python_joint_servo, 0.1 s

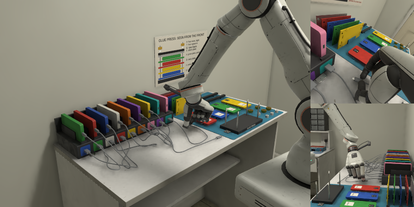R joints -6 31 114 -88 42 135, 670 -56 16, 25 3 -97, 34 -94 6, 0, tips 24 51 155, 26 77 157, 9 63 90, -14 60 80, -31 60 72. Torso joints 518. Base. Camera -288 748 572, 79 -51 -34, -55 -84 -2
arm.servo_j([-0.108, 0.543, 1.992, -1.530, 0.739, 2.358])
arm.gripper.move(0.000)
arm.move_thumb(0.024, 0.051, 0.155)
arm.move_index(0.026, 0.077, 0.157)
arm.move_middle(0.009, 0.063, 0.090)
arm.move_ring(-0.014, 0.060, 0.080)
arm.move_little(-0.031, 0.060, 0.072)
torso.move(0.518)
base.move(0.000, 0.000, 0.000)

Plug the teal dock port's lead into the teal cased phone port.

arm.servo_j([-0.082, 0.508, 2.028, -1.557, 0.639, 2.318])
arm.move_thumb(0.025, 0.055, 0.153)
arm.move_index(0.027, 0.073, 0.155)
arm.move_middle(0.009, 0.063, 0.091)
arm.move_ring(-0.015, 0.061, 0.081)
arm.move_little(-0.030, 0.058, 0.073)
